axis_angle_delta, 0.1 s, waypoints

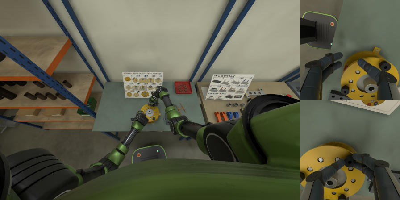R 551 -135 906, -1 -2 -100, 8 -100 2, 16, tips 0 -19 144, 12 14 145, -12 14 146. L 405 9 919, 0 0 -100, 100 8 0, 34, tips 0 26 145, 12 -25 147, -12 -26 146. Base. Head -11 60. Camera 99 -12 1828, 49 -9 -87, -19 -98 0

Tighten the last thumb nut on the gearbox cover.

right position: 0.0 0.0 0.0; rotation: 0.02 -0.01 -1.00 40.0; gripper: 0.2; thumb: 0.0 3.2 -1.8; index: 0.0 -2.4 -1.2; middle: 0.0 -2.6 -1.4
left position: -0.1 -0.1 0.0; rotation: -0.14 0.53 -0.83 0.7; gripper: 3.3; thumb: 0.0 0.0 0.0; index: 0.0 0.0 0.0; middle: 0.0 0.1 -0.1
base: 0.0 0.0 0.0
head: 0.4 0.0
